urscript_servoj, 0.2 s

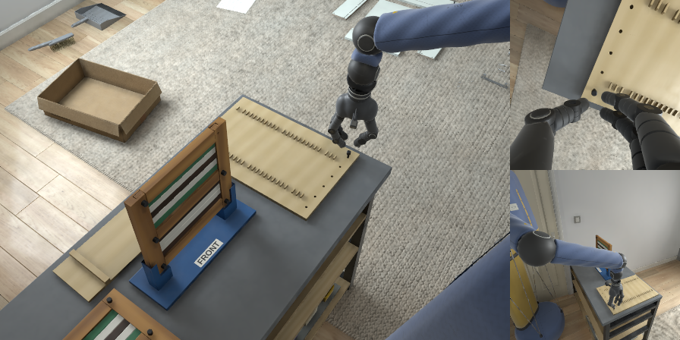R joints 74 31 -103 73 -64 -9 80, 854 -238 81, 4 -1 -100, 62 78 2, 19, tips 0 -21 177, 15 20 178, -15 19 178. Torso joints 920. Base. Camera -31 377 1189, 61 -22 -76, -37 -93 -2
servoj([1.2832, 0.5360, -1.8018, 1.2696, -1.1146, -0.1658, 1.4031])
rq_move(224)
set_thumb([0.000, -0.021, 0.177])
set_index([0.015, 0.020, 0.178])
set_middle([-0.015, 0.019, 0.178])
set_torso([0.920])
set_base([0.000, 0.000, 0.0000])

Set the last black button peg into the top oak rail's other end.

servoj([1.2660, 0.5262, -1.8034, 1.2469, -1.0989, -0.1690, 1.3904])
rq_move(225)
set_thumb([0.000, -0.021, 0.176])
set_base([0.000, 0.000, 0.0004])
